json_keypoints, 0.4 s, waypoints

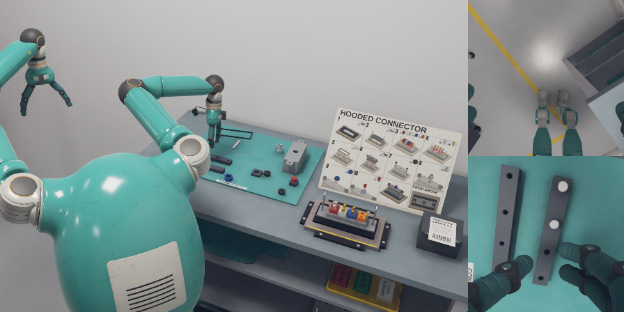R 380 -452 95, -1 0 -100, 80 -59 -1, 23, tips 0 -21 145, 12 19 147, -12 20 146. L 553 98 274, 0 0 -100, 0 -100 0, 126, tips 0 75 145, 12 -74 147, -12 -74 147. Base. Camera -999 208 1031, 73 -40 -55, -46 -89 4
{"right": {"points": [380.5, -452.4, 214.7, 362.3, -439.0, 94.9, 396.9, -464.6, 94.5], "thumb": [0.0, -20.7, 145.5], "index": [11.5, 19.4, 146.6], "middle": [-11.5, 19.6, 146.3]}, "left": {"points": [552.6, 98.1, 393.6, 552.6, 25.1, 273.6, 552.8, 171.2, 273.6], "thumb": [0.0, 75.1, 145.4], "index": [11.5, -74.1, 146.5], "middle": [-11.5, -74.1, 146.5]}, "base": [0.0, 0.0, 0.000]}

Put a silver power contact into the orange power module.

{"right": {"points": [398.5, -443.2, 197.2, 381.6, -429.9, 77.2, 415.8, -455.9, 77.2], "thumb": [0.0, -20.9, 145.3], "index": [11.5, 19.5, 146.6], "middle": [-11.5, 19.7, 146.2]}, "left": {"points": [552.1, 98.2, 393.5, 552.2, 25.1, 273.5, 552.4, 171.2, 273.5]}}
